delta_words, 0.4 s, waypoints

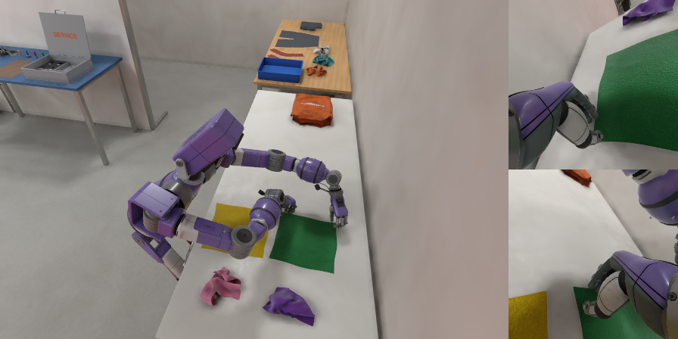R 169 1126 975, 0 100 0, 72 0 69, 24, tips 15 27 124, 21 66 125, 4 66 125, -13 67 122. L 405 1127 914, 0 100 0, -30 0 95, 22, tips 15 -29 124, 21 -66 125, 4 -66 125, -13 -67 122. Base. Camera 1956, 1 66 75, 100 -2 0

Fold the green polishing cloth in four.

R down 11 tipaway 0 open 1t500500500i500500500m500500500r500500500 L down 11 tipaway 0 open 2t500502501i500500499m500500500r500500500 B500500500
